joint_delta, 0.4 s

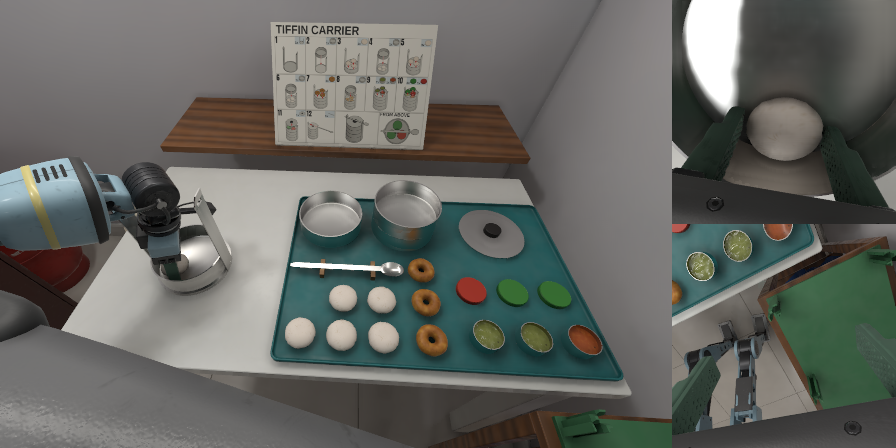R joints 10 121 24 126 119 -79 43, 368 -342 317, 0 -1 -100, 0 -100 1, 110. L joints 87 69 -85 100 -108 83 -20, 423 456 27, -13 17 -98, -80 -60 0, 62. Torso joints 428. Base. Head 16 49. Camera 177 21 573, 63 18 -76, 27 -96 0

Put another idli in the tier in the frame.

R503500501499501498500500 L588536507554550583499500 T499 B500500500 E500500
